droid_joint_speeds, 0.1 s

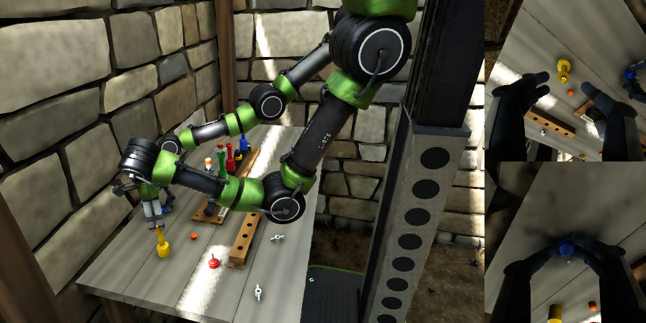R joints -31 49 31 13 -41 160, 675 162 816, 0 0 -100, -71 -70 0, 18, tips 0 -18 144, 12 17 146, -12 17 146. L joints 20 20 100 40 -104 120, 572 329 932, 0 0 -100, 57 -82 0, 47, tips 0 33 145, 12 -32 146, -12 -31 146. Torso joints 620. Base. Camera 133 889 1476, 27 -83 -50, -96 -28 -5

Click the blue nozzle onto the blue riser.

[0.00, 0.00, 0.00, 0.00, 0.00, 0.00, 0.98, 0.000, 0.000, 0.000, 0.000, 0.000, 0.000, 0.000, 0.000, 0.000, 0.00, 0.00, 0.00, 0.00, 0.00, 0.00, 0.62, 0.000, 0.000, 0.000, 0.000, 0.000, 0.000, 0.000, 0.000, 0.000, 0.000, 0.000, 0.000, 0.00]
